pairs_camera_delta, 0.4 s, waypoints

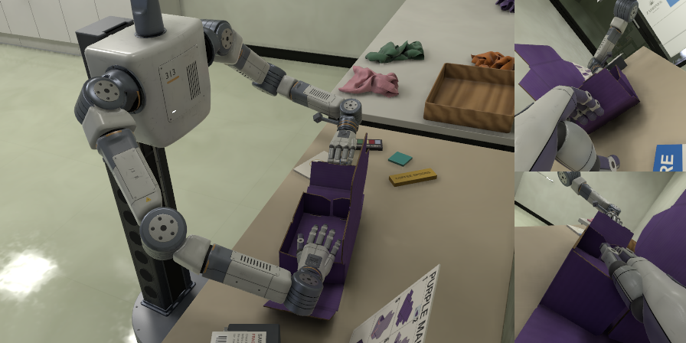R 135 241 1303, 11 41 91, 30 -88 36, 30, tips 55 104 74, 27 144 97, 4 153 102, -18 145 97, -39 121 88. L 231 5 1545, -12 99 4, 28 0 96, 61, tips 15 -8 124, 21 -84 125, 4 -85 125, -13 -85 122, -27 -88 109. Base. Camera 964, -7 -82 -57

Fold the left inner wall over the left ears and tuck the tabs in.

R: position x=-3 y=+8 z=+8 rotation rx=+0.6 ry=+0.3 rz=-0.2 thumb thumb_x=+1 thumb_y=+0 thumb_z=+0 index index_x=+0 index_y=+0 index_z=+0 middle middle_x=+0 middle_y=+0 middle_z=-1 ring ring_x=+0 ring_y=+0 ring_z=+0 little little_x=-1 little_y=+2 little_z=-3 | L: position x=-20 y=+41 z=-57 rotation rx=-15.7 ry=-1.9 rz=+4.8 grip=-1 thumb thumb_x=+0 thumb_y=+0 thumb_z=+0 index index_x=+0 index_y=+0 index_z=+0 middle middle_x=+0 middle_y=+0 middle_z=+0 ring ring_x=+0 ring_y=+0 ring_z=+0 little little_x=+0 little_y=+0 little_z=+0 | base forward=+0 left=+0 turn_left=+0.0
